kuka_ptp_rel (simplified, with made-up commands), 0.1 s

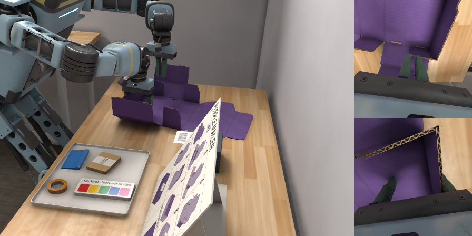R joints 108 29 -97 105 76 -80 -1, 463 -98 13, 3 0 -100, -98 19 -3, 80. L joints 113 20 -88 92 -94 91 -29, 513 58 106, 0 -1 -100, -98 19 0, 10. Torso joints 387. Base. Camera 815 -1403 656, -14 88 -45, 98 18 4

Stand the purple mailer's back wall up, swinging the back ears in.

R: PTP_REL {A1 0.04, A2 -0.04, A3 0.01, A4 0.01, A5 0.09, A6 -0.11, A7 0.04}
R: GRIP(80.2)
L: PTP_REL {A1 0.33, A2 -1.28, A3 0.26, A4 -3.42, A5 0.25, A6 0.21, A7 -2.13}
L: GRIP(43.3)
